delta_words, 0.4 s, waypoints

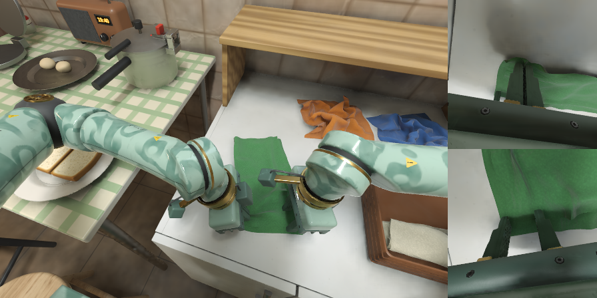R 143 437 156, -9 100 0, -2 0 100, 35. L 43 435 161, 41 91 2, -2 -1 100, 2. Base. Head 19 52. Camera 451, 0 79 62, 100 0 0

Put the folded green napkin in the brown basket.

R down 4 near 8 tipaway 0 open 1 L down 2 away 1 tipaway 0 open 1 B500500500
